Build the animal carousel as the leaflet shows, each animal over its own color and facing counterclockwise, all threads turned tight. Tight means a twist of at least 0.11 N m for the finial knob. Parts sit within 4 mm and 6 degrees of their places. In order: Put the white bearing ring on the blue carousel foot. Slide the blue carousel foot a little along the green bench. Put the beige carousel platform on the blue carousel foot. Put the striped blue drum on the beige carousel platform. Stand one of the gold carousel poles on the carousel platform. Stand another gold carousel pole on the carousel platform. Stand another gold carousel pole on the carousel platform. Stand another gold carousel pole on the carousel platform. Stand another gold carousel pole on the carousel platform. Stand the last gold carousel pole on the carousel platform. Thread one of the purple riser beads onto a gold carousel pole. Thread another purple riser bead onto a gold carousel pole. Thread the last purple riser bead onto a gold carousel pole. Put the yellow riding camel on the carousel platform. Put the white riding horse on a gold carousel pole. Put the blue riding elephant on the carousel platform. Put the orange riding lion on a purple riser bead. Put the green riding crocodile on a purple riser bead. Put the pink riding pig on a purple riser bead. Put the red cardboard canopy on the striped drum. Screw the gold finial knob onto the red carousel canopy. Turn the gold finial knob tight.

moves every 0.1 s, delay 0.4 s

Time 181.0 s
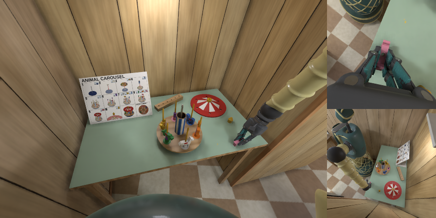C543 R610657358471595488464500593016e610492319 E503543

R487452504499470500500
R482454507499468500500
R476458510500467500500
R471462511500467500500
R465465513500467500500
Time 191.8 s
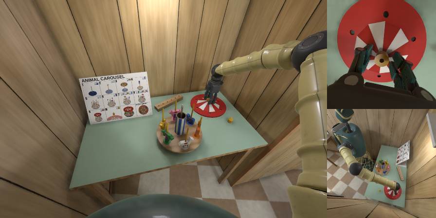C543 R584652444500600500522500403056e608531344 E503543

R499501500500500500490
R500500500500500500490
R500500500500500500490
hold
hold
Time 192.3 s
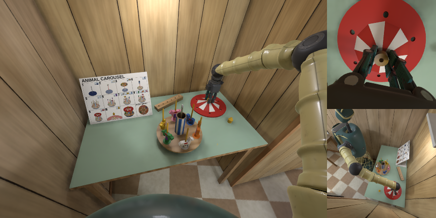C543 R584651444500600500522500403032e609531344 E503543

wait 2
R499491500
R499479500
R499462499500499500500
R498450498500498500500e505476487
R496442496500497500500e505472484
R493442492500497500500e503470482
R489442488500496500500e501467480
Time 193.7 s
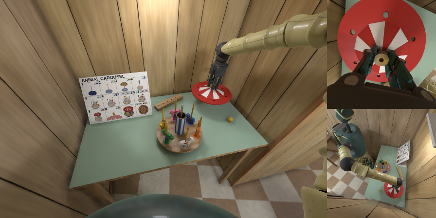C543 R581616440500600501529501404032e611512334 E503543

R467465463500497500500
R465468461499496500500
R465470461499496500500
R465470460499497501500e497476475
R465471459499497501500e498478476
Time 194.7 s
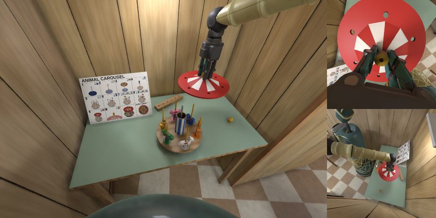C543 R550577403500600501541501409031e609480306 E503543

R465493459499495500500
R467508463500495500500
R475526473500495501500
R484537483499496501500
R493535492
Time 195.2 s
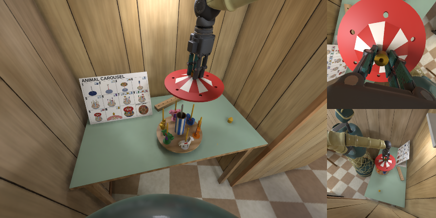C543 R532565381500600500547500412031e605469293 E503543

R497524497499498500500
R498511498
R499503499
hold
hold
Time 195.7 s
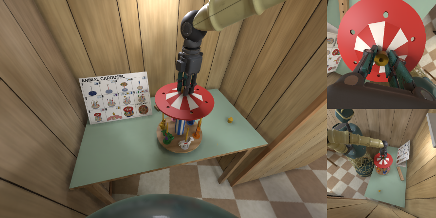C543 R523579370500600500553500415031e600467294 E503543

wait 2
R500500500
R500503500
R499505500
R499505500
R499505500500499500500
R500505500
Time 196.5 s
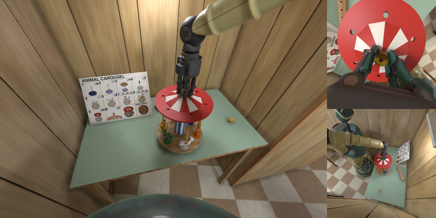C543 R523581370500600499554500416031e600468295 E503543

R500505500
R499505499
R499505499
R500505500
R500505500e502504504
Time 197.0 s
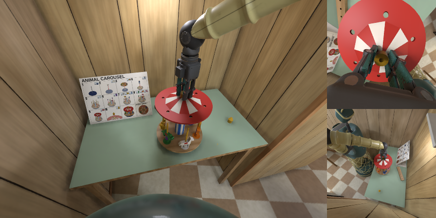C543 R523584370500600499554499416031e599469297 E503543

R500505500
R500505500
R499505500
R499505500
R500505500
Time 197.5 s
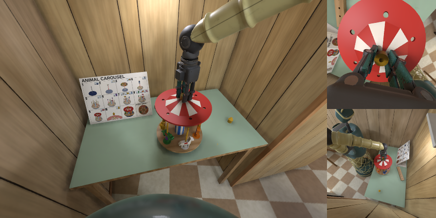C543 R523587370500600499554499416031e599470299 E503543

R500505500
R500505499
R499505499
R500505500
R500505500
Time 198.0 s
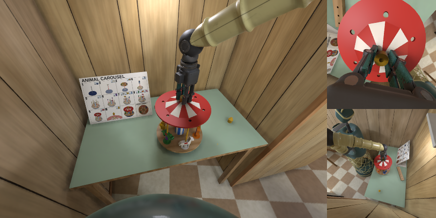C543 R523590370500600499554500416031e599470300 E503543

R500506500
R500505499
R499505499
R500505500
R500505500
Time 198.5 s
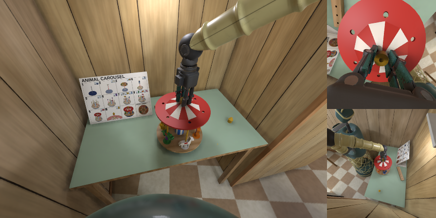C543 R523593370500600499554500416031e598471301 E503543

R500505500
R500505499
R500505499
R500505500
R500506500
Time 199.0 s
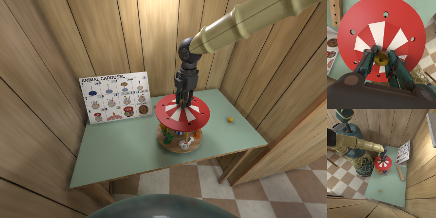C543 R523596370500600499554500416031e597472303 E503543

R500506500
R500505500
R500504500
R500505500
R500505500
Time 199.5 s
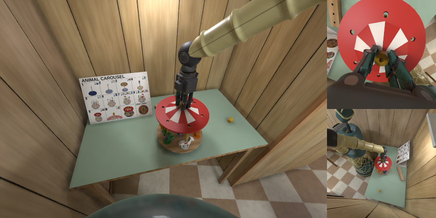C543 R523600370500600499554500416031e597473304 E503543

R500505500
R500505499
R500505499500500500525
hold
hold
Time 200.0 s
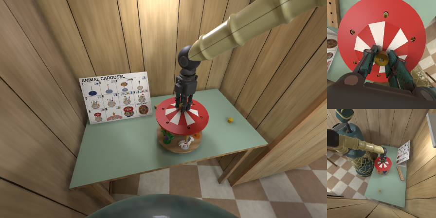C543 R523603370500600499554500416031e596473306 E503543

hold
hold
hold
hold
hold
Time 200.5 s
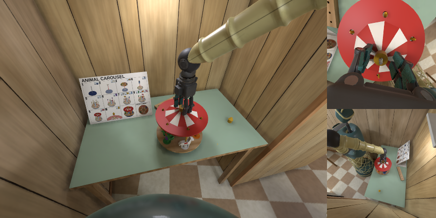C543 R523604370500600499554500416057e595474307 E503543

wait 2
R500491500
R500480500
R502472501
R507471503500501500493
R521482507
R535496511
R546508515500501500500e531513498
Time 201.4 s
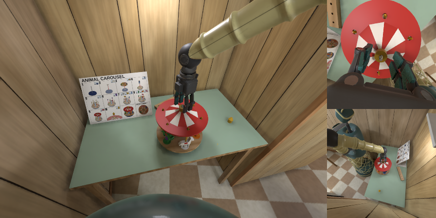C543 R523599370500600499554500416057e596473305 E503543

R551516517500502500500e531516500
R551522518e529518502
R550524517500501499500e526518503
R550524516e524518503
R551525517501501499500e524519502
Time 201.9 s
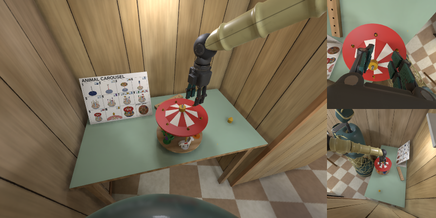C543 R539595376499600499553500415050e608474300 E503543

R551526517501501499500
R550525517
R549525516500501499500
R549526516501502500500
R548528516501502500500e521524505
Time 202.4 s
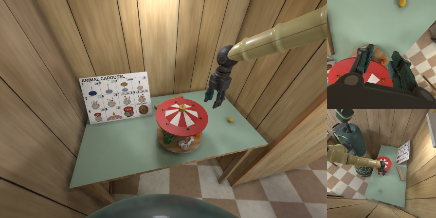C543 R567608385499600499551500414050e623485301 E503543

R547530516e520526507
R545534515500501499500e516526509
R540538514501501499500e512526511
R532541511501501499500e509526513
R523542508501501499500e506525515
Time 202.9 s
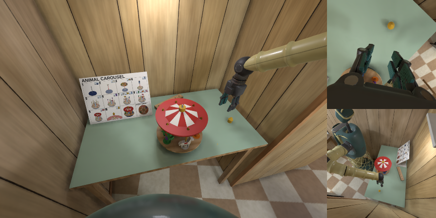C543 R593622395499600499549500413050e635497303 E503543

R513535505501501499500
R505524502
R500511500
hold
hold
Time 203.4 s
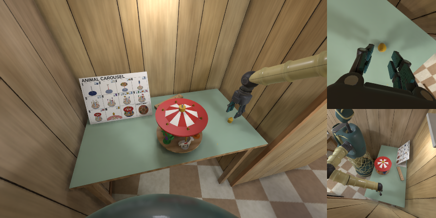C543 R611644401500600499548499412050e641512309 E503543

hold
hold
hold
hold
R499499501
hold
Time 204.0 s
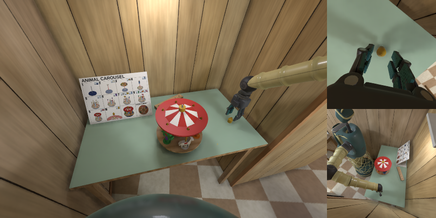C543 R612648401500600500547500412050e641514312 E503543

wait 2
R500506500
R501514500
R501522500
R501525500
R500520500
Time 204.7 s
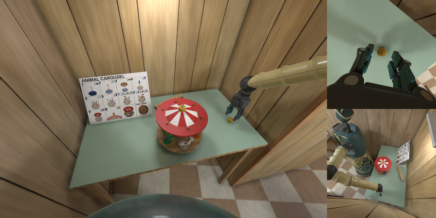C543 R612648402500600500547500412050e641514312 E503543

R499514499
hold
hold
hold
R500500500500500500460
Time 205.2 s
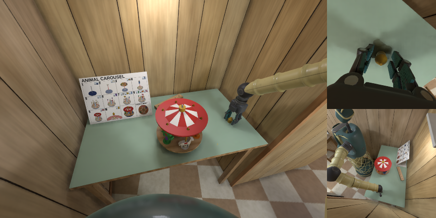C543 R612659401500600500547500412050e640520317 E503543

R500500500500500500460
R499500500500500500460
R499500500500500500471
hold
hold
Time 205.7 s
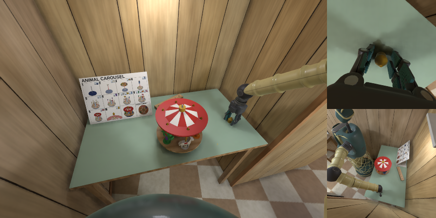C543 R612660402500600500547500412038e640520317 E503543

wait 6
R500490499
R498479499500498500500
R489465496500494500500e504484485
R479456493500489500500
R471452490500486500500
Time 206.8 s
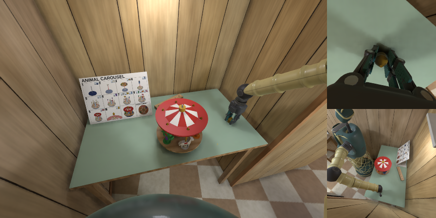C543 R612660402500600500547500412028e640520318 E503543

R465453487499486500500
R461456485499486500500
R459458485499486500500e493478487
R458459484499486500500e493480487
R457459484499486500500e492480488
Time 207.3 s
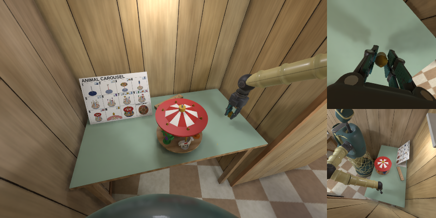C543 R605642399500600501559501419028e641511310 E503543

R457460484499486500500
R457460484500486500500
R457460484500486501500
R457460484499486501500
R457461484499486500500
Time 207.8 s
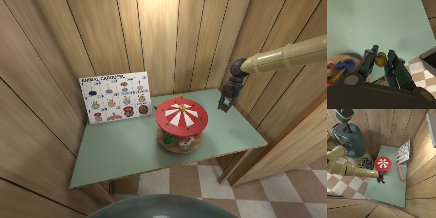C543 R583619390500600500578500437028e636498302 E503543

R457461485499486500500e488486495
R457460484499487500500e489488496
R457461484500486501500e488487496
R455463483500484501500e485487498
R453468483499483501500
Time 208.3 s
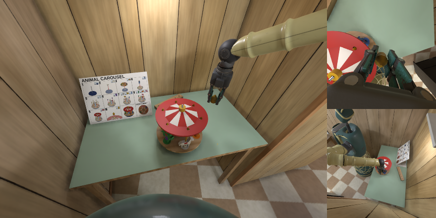C543 R561598381500600500592500460028e629487297 E503543

R455481484499481500500
R460496486500479500500
R470517489500480501500
R480533492499483501500
R490534497499487501500
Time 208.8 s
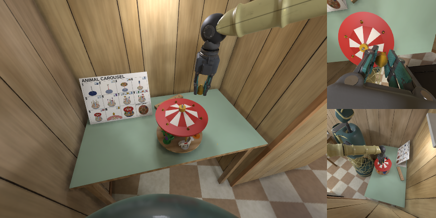C543 R538578372500600500599500486028e622480296 E503543

R496526499500492501500
R499512499
R500503499501499500500
hold
hold
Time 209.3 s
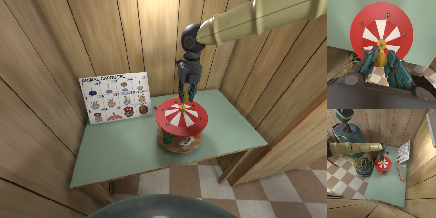C543 R524587366500600499598500520028e616482304 E503543

R497500507
R495501513
R495505511
R497509506
R500507502
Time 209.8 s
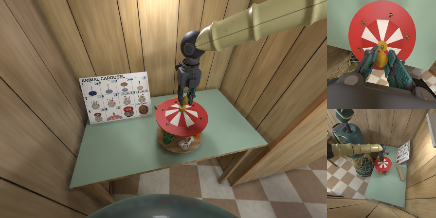C543 R524590366500600500597500523028e616483306 E503543

hold
hold
R499499499
hold
hold
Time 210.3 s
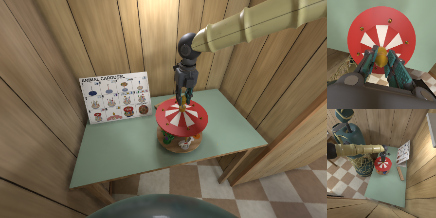C543 R522593371500600500597500523028e613485309 E503543

R500501500
R500504500
R500505500
R500505500e502504503
R499505500
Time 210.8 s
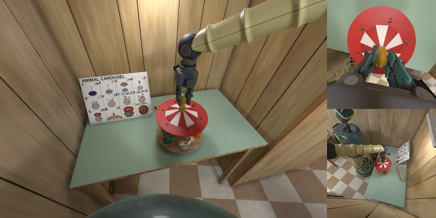C543 R522593370500600500597500522028e613485309 E503543

R499506500
R500506500
R500505499
R500504500
R500502500
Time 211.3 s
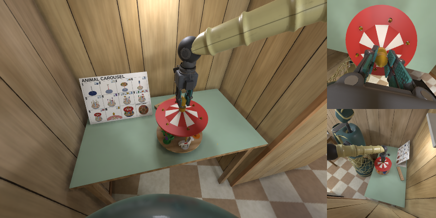C543 R522595371500600500597500523028e613486311 E503543

R500500500
hold
hold
hold
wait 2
R500500500500522500500
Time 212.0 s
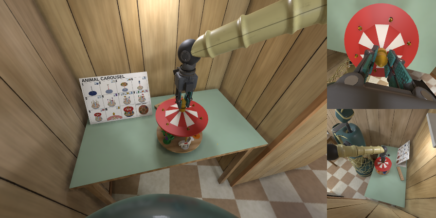C543 R522597370500600500597500522028e613486311 E503543

R500500500500545500500
R499500500500554500500
R499500500500554500500
R499500500500554500500
R498500500500554500500
R498500501500554500500
R497500501500552500500
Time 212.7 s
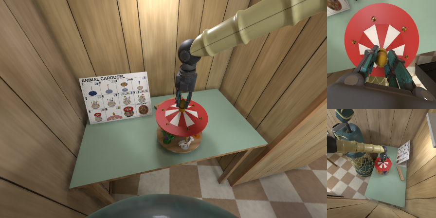C543 R522597371500600500592500461028e605479308 E503543

R497500502500539500500
R497499502500526499500
R497500502500519500500
R497500502500518500500
R497500502500518500500
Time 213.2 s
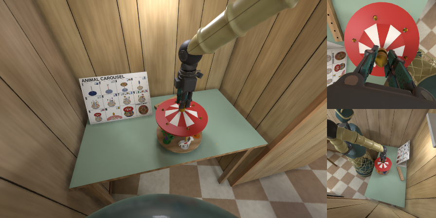C543 R522597370499600500520500402028e585465299 E503543

R497499503500520500500
R497500503500532500500
R497500502500545500500
R497500503500552500500
R497499504500551500500
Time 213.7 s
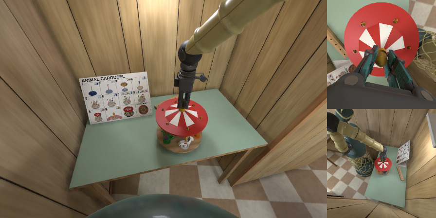C543 R522597370500600500483500402028e574461295 E503543

R498500504500539500500
R498500503500526500500
R499500503500519500500
R499500503501518500500
R499500504501517500500
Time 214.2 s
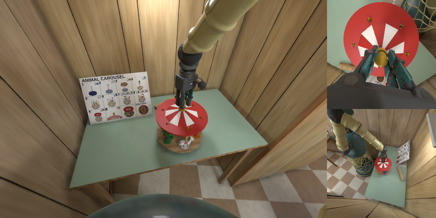C543 R522597370500600500415500447027e554456289 E503543

R499500504500520500500
R499500504500533500500
R499500503500543500500
R499500503501537500500
R500500504501524500500
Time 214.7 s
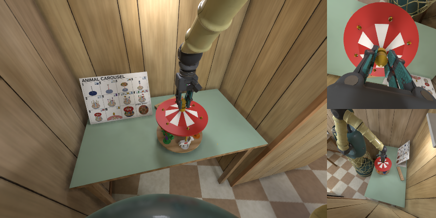C543 R522598370500600500402500481027e543456286 E503543

R500499504500517500500
R500499504500515500500
R500500503501515500500e492502499
R500500503501515500500e499500500
R501500503500518501500e504499501
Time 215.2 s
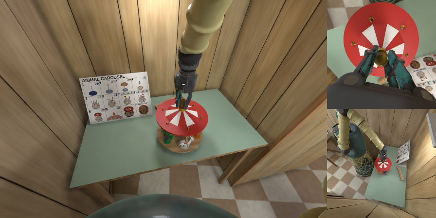C543 R522598370500600500408500539027e527457283 E503543

R501499503500529501500e503500501
R500499503500540500500e503500501
R500500503500545500500e501500501
R501499503500547500500e503499501
R501499503500548500500e501500501
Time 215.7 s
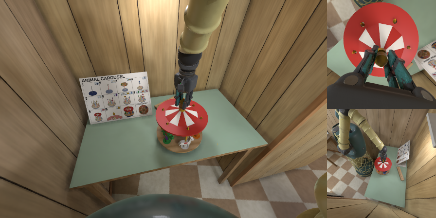C543 R522598370500600500426500567027e524458282 E503543

R501499503500547500500e503500501
R501499502500547500500e500500500
R501499502500546501500e502499501
R501499502500545501500e500500501
R501499502500529500500e500500500
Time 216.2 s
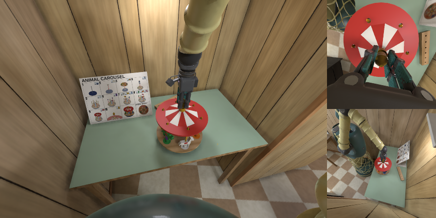C543 R522598370500600500502500600027e524458282 E503543

R501499502500511500500
hold
hold
R500500500500500500500
hold
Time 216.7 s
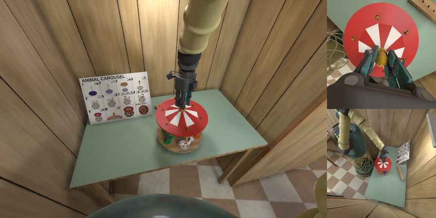C543 R522598370500600500565500576027e523458282 E503543

hold
hold
R500500500500500500500
hold
hold
hold
R500500500500500500514
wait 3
R500500500500496500500
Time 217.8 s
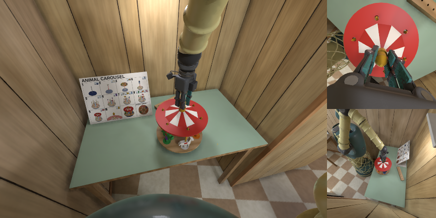C543 R522598370500600501566499575027e523458282 E503543

R500499500500477500500
R501499501500457500500
R501500501500448500500e552495512
R501500501500446500500
R500500500500446500500
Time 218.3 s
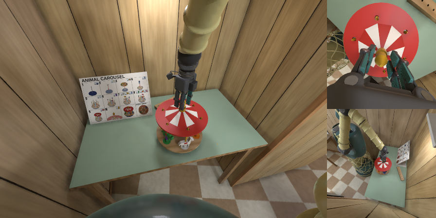C543 R522598370500600501565499576041e524458282 E503543

R499500500500446500500
R499500500500446500500e552506514
R500500500500447500500
R500500500500446500500
R500500499500446500500e549515515
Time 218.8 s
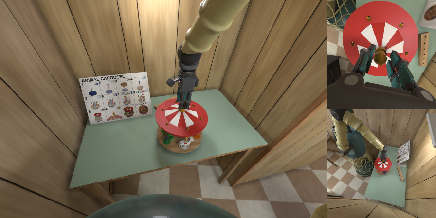C543 R522598370500600500479500598041e548456288 E503543

R499500500501446500500
R500500500501447500500e548520516
R500500500500447500500
R500500500500446500500
R500501500500447500500e539526515
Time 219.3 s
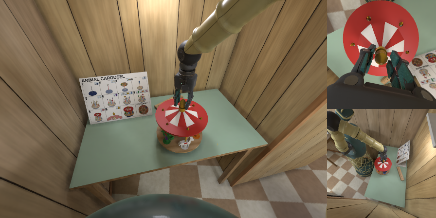C543 R522598371500600500406500533041e575461296 E503543

R499500499500447500500
R500500500500446500500e535528515
R500500500501446500500
R499501500501446500500e529529514
R499500499500446500500
